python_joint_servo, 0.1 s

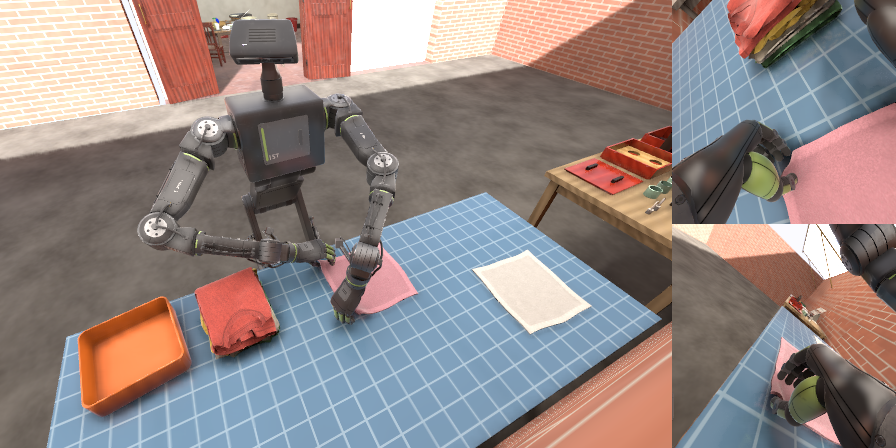R joints 56 43 -89 107 105 -27 -55, 358 2 808, 1 37 -93, 0 93 37, 26, tips 15 26 124, 21 67 125, 4 68 125, -12 68 122, -28 70 109. L joints 79 2 -99 45 98 -65 -42, 559 4 811, -5 38 -92, -12 91 39, 26, tips 15 -26 124, 21 -68 125, 4 -68 125, -13 -68 122, -28 -70 109. Torso joints 407. Base. Camera 990 -262 1607, -66 33 -68, 44 90 0
right.servo_j([0.979, 0.749, -1.554, 1.860, 1.829, -0.473, -0.954])
right.gripper.move(0.026)
right.move_thumb(0.015, 0.026, 0.124)
right.move_index(0.021, 0.067, 0.125)
right.move_middle(0.004, 0.068, 0.125)
right.move_ring(-0.012, 0.068, 0.122)
right.move_little(-0.028, 0.070, 0.109)
left.servo_j([1.381, 0.032, -1.722, 0.782, 1.714, -1.135, -0.727])
left.gripper.move(0.026)
left.move_thumb(0.015, -0.026, 0.124)
left.move_index(0.021, -0.068, 0.125)
left.move_middle(0.004, -0.068, 0.125)
left.move_ring(-0.013, -0.068, 0.122)
left.move_little(-0.028, -0.070, 0.109)
torso.move(0.407)
base.move(0.000, 0.000, 0.000)

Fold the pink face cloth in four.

right.servo_j([0.966, 0.776, -1.533, 1.866, 1.857, -0.492, -0.990])
right.move_little(-0.028, 0.069, 0.109)
left.servo_j([1.377, 0.000, -1.717, 0.751, 1.710, -1.138, -0.725])
left.move_little(-0.027, -0.070, 0.109)
